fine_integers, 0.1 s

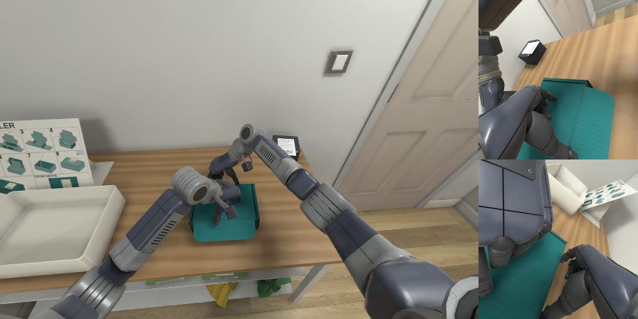R 597 10 66, -3 0 -100, 3 100 0, 68, tips 15 -13 123, 15 98 125, 6 43 74, -10 40 66, -22 40 59. L 468 -10 87, -4 5 -100, -69 72 6, 70, tips 16 12 123, 16 -103 125, 6 -44 74, -10 -40 66, -21 -39 60. Base. Camera 116 -9 653, 72 -7 -69, -10 -99 0
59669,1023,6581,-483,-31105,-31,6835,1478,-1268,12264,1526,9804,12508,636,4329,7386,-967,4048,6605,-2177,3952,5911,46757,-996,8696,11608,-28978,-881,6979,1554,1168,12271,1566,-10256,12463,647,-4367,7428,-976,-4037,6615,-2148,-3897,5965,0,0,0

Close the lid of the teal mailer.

59675,1055,6576,-476,-31104,-22,7060,1474,-1185,12304,1526,10404,12408,633,4289,7357,-967,4050,6618,-2138,3947,5846,46490,-832,8163,11503,-28896,-1197,5490,1489,1209,12276,1639,-9182,12716,642,-4333,7369,-981,-4037,6628,-2151,-3897,5960,-1,-9,0
